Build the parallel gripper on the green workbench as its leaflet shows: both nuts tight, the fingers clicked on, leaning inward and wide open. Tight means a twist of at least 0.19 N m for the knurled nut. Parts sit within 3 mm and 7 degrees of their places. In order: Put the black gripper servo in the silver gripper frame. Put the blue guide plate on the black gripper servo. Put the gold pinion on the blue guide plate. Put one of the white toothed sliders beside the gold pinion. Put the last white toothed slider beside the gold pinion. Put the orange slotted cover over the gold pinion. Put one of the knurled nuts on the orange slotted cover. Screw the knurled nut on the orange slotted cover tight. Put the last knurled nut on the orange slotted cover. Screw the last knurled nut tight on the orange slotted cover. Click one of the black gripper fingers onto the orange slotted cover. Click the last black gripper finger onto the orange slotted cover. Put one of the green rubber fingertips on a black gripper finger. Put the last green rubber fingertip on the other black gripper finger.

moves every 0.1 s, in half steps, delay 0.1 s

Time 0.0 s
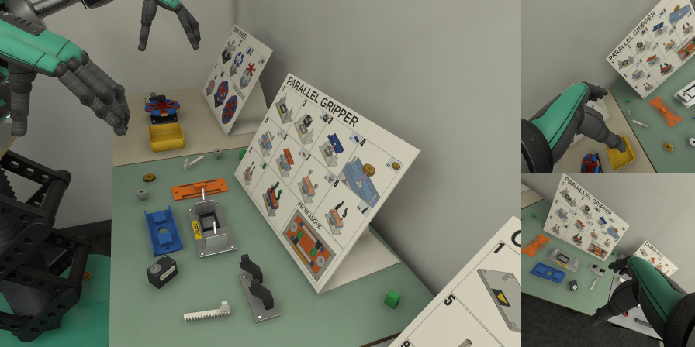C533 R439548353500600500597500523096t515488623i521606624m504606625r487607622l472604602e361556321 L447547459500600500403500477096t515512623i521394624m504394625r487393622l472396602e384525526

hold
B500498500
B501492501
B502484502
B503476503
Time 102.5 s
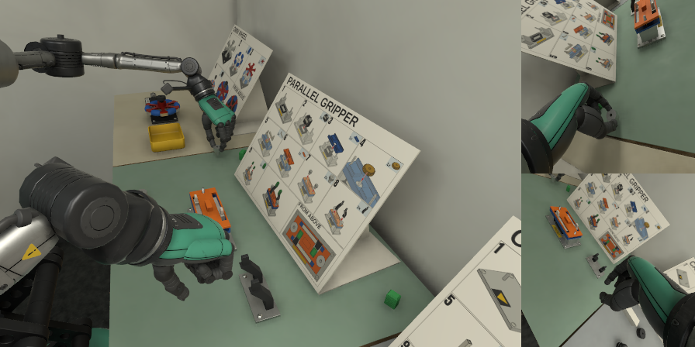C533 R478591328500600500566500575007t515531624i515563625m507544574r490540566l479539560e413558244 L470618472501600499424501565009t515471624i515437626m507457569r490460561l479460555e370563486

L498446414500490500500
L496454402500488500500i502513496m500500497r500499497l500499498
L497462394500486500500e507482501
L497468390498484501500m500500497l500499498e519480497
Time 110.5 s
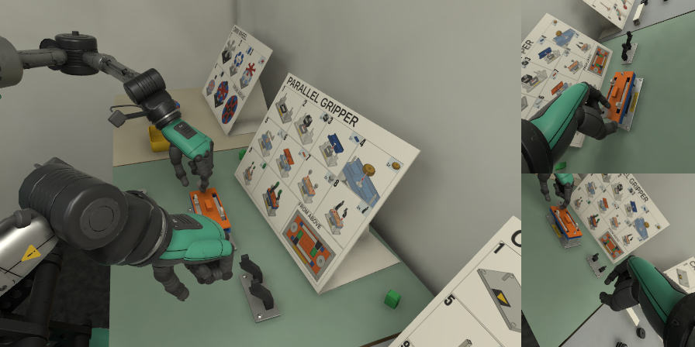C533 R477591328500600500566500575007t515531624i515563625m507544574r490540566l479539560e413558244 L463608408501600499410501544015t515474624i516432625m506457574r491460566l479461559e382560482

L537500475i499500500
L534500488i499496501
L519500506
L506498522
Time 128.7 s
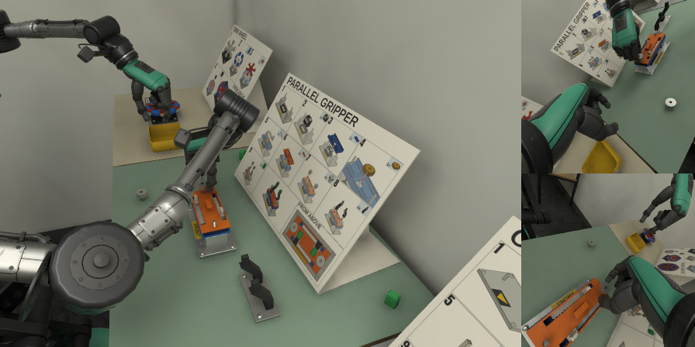C533 R467609412500600500430500571016t515525624i515568625m507544574r490540566l479539560e452580324 L434590454501600500402501520020t515478624i515429625m506457574r491460566l479461559e330548487

Rt500503500i500495500
Rt500503501i499500500
hold
Rt500504499i501492498
Rt501517494i503479493m500500498r500501498l500501498
Rt503528488i506469487m500500497r500500497l501500497
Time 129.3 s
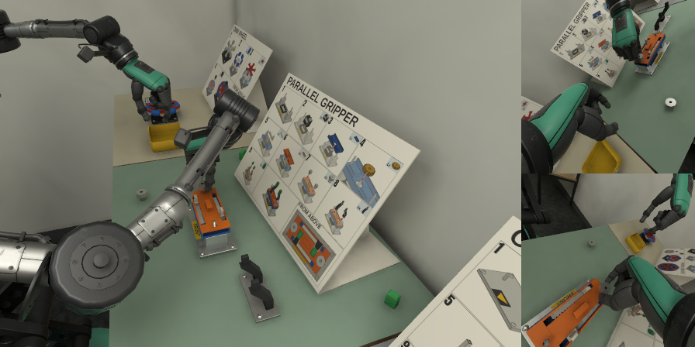C533 R467609412500600500430500571010t515529624i515565625m507544574r490540566l479539560e452580324 L434590454501600500402501520020t515478624i515429625m506457574r491460566l479461559e330548487

Rt503531487i506467485m500500497r500500497l501500497
R500498500500508500500t503531487m500500497r500500497l501500497
R498498501501520502500m500500497r500500497
R498498501501528502500m500500497r500500497l500500498
R498498501500532500500m500500497r500500497l500500498
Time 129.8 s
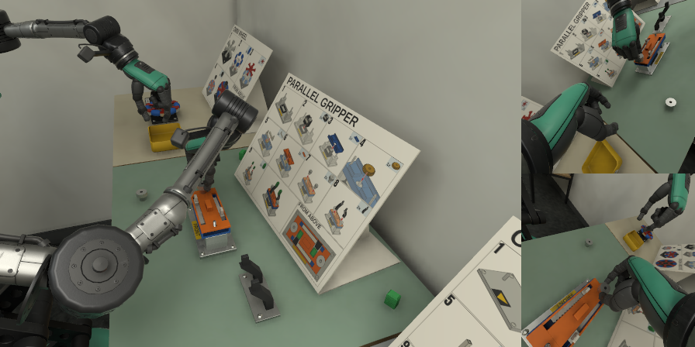C533 R467609412500600500435500576008t516530624i516563625m507544569r490540561l479539556e451581322 L434590454501600500402501520020t515478624i515429625m506457574r491460566l479461559e330548487

R500500500501532497500
R500498500502532499500t506532486m500500497r500501497l500501498
R500498500500532500500
R501500502500532500500t509532486m500500497l500501498
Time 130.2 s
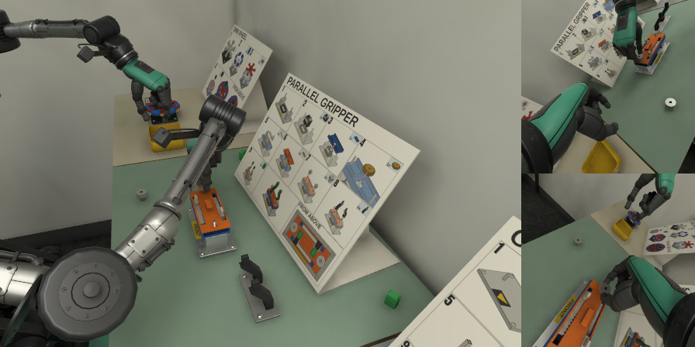C533 R467609412500600501452500588008t512530624i517562625m507544567r490540559l479539554e451584317 L434590454501600500402501520020t515478624i515429625m506457574r491460566l479461559e330548487

R501500502500532500500
R500498500500532500500t511532487m500501498r500501499l500501499
R500498500500532500500
R501500502500532500500t512532486r500502499l500501499
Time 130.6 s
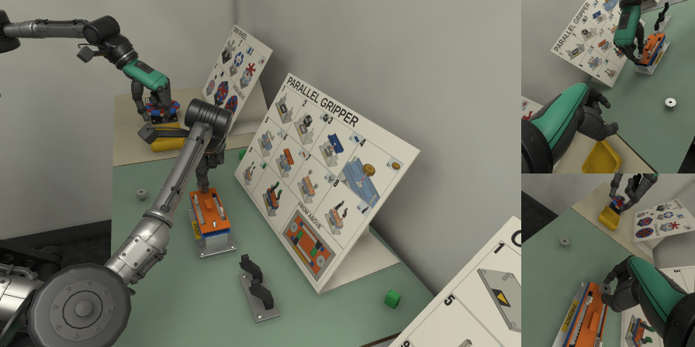C533 R467609412500600500478500598008t511530624i517562625m507544563r490541557l478541551e450586313 L434590454501600500402501520020t515478624i515429625m506457574r491460566l479461559e330548487

R500500500500532500500
R500500500501532497500
R500500500499528498500t514532486i504471486e501500488
R500498500500520500500
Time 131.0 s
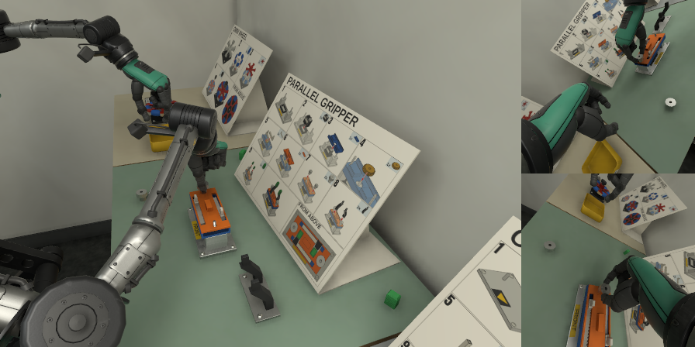C533 R467609412501600501502499600008t511530624i518561625m507545562r490543556l478542550e449587310 L434590454501600500402501520020t515478624i515429625m506457574r491460566l479461559e330548487

R502498499500514500500
R502498499500512500500
R500500500500512500500
R500500500500512500500
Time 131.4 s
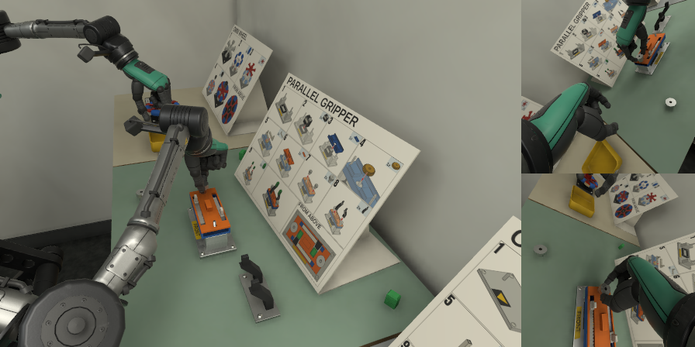C533 R467609412500600501514499599009t513529624i516561625m507545562r490543556l478542550e449587309 L434590454501600500402501520020t515478624i515429625m506457574r491460566l479461559e330548487

R500498500500512500500t513533486i505472487r499500500
R500498500500512500500
R500500500500512500500
R497500499500512500500t514533485i504471486
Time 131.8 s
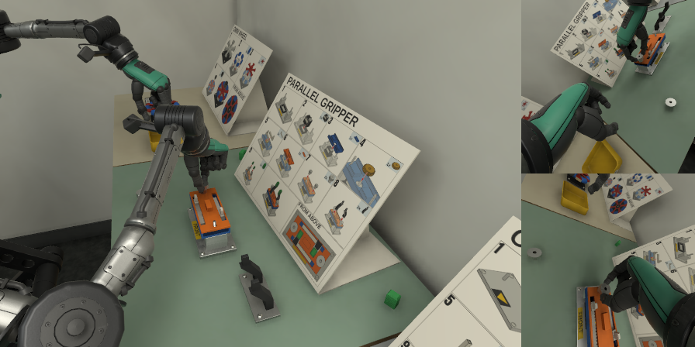C533 R467609412500600501522499598009t513529624i517561625m507545562r490543556l478542550e449588309 L434590454501600500402501520020t515478624i515429625m506457574r491460566l479461559e330548487

R497498499500510500500
R498500501500510500500
R500500500499512498500
R499498498500514500500
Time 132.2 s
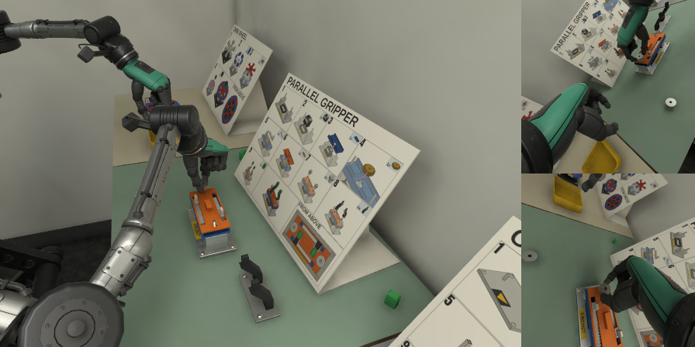C533 R467609412500600501529499596009t513529624i517561625m507545562r490543556l478542550e448588309 L434590454501600500402501520020t515478624i515429625m506457574r491460566l479461559e330548487

R500500500500500500500t516533486i505471487
hold
hold
Ri506472487
